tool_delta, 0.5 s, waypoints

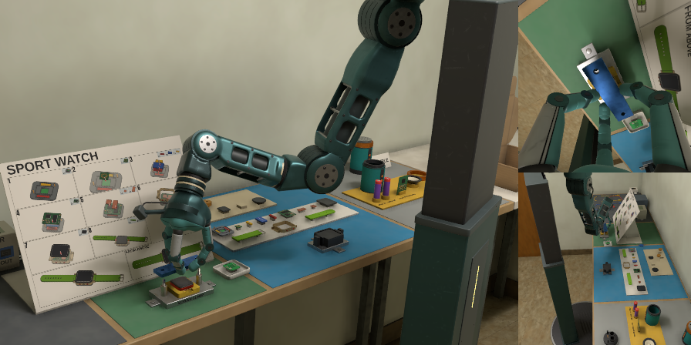R -124 624 1238, -2 100 2, 29 -1 96, 28, tips 0 -17 150, 30 17 152, -14 8 152. Base. Camera 694, 1 32 95, 100 -5 0

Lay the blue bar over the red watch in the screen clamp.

R500496501501497505485t500502499i490495497m508495496
